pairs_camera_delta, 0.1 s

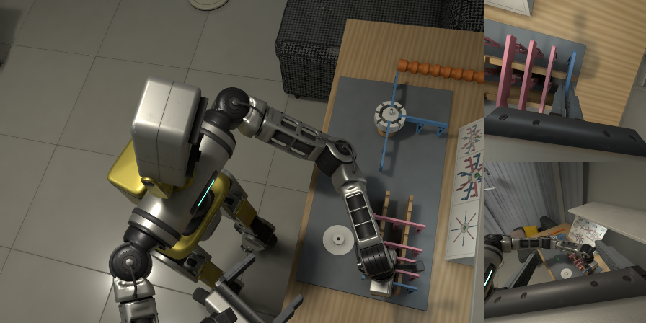R 57 222 924, 71 -55 45, 71 52 -48, 110. L 383 316 1293, 38 44 81, -25 90 -36, 5. Base. Camera 1443, -16 -41 -90

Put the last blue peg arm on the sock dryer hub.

L: position x=-1 y=-3 z=-6 grip=-5 | base forward=+0 left=+0 turn_left=+0.0
